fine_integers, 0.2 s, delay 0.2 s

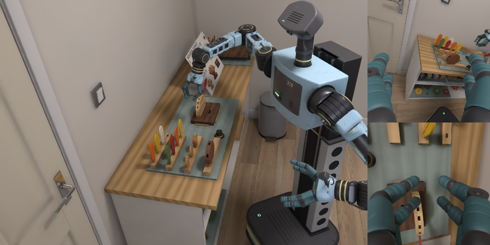R 397 -419 213, 32 4 -95, 79 -57 25, 26, tips 19 -21 131, 19 21 131, -19 21 131, -19 -21 131. L 340 394 322, 63 -74 -23, -66 -67 34, 112, tips 19 66 131, 19 -66 131, -19 -66 131, -19 66 131. Base. Camera 824 1017 1125, -20 -79 -58, -94 32 -10
39660,-41940,21292,26379,13967,4627,2573,1857,-2066,13072,1857,2126,13125,-1857,2095,13108,-1857,-2101,13063,33988,39396,32190,19609,-5035,13104,11170,1857,6612,13103,1857,-6616,13100,-1857,-6616,13100,-1857,6615,13100,0,0,0

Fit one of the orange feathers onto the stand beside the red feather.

48476,-33001,19659,25234,13561,1822,2600,1857,-2147,13066,1857,2201,13128,-1857,2133,13102,-1857,-2186,13056,34077,39411,32152,19594,-5040,13105,11170,1857,6612,13103,1857,-6616,13100,-1857,-6616,13100,-1857,6616,13100,-4,3,2
